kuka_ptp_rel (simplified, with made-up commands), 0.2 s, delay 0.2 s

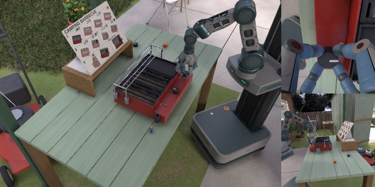R joints -38 75 16 118 1 47 60, 456 -105 142, -1 0 -100, -14 -99 0, 30, tips 0 -24 156, 25 0 157, 0 25 157, -24 0 157. Torso joints 582. Base. Camera 1158 865 1167, -27 -64 -72, -92 39 -1

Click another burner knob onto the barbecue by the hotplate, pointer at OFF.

PTP_REL {A1 -2.14, A2 2.32, A3 2.74, A4 -1.79, A5 0.01, A6 -0.88, A7 -0.17}
GRIP(15.3)
